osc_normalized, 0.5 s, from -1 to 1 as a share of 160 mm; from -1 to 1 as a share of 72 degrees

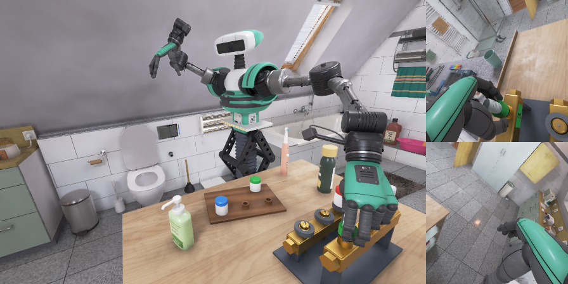R 429 32 1396, 0 0 -100, 100 0 0, 96, tips 15 -12 123, 21 106 124, 4 106 125, -13 107 122, -28 104 102. L 303 807 1074, 0 -1 -100, -77 -64 0, 34, tips 16 -23 124, 24 -71 125, 6 -72 125, -10 -41 60, -21 -39 56. Base. Camera 678 972 1393, -41 -85 -34, -89 46 -7

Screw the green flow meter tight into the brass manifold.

[0.000, 0.000, 0.000, 0.000, 0.000, 0.000, -1.00, 0.000, 0.000, 0.000, 0.000, 0.000, 0.000, 0.000, 0.000, 0.000, 0.000, 0.000, 0.000, 0.000, 0.000, 0.000, 0.003, 0.002, -0.001, -0.003, -0.003, 0.599, 0.27, -0.007, 0.005, 0.000, -0.006, -0.003, 0.000, 0.000, 0.000, 0.000, 0.000, 0.004, 0.015, -0.003, -0.001, 0.014, 0.000, 0.000, 0.000]
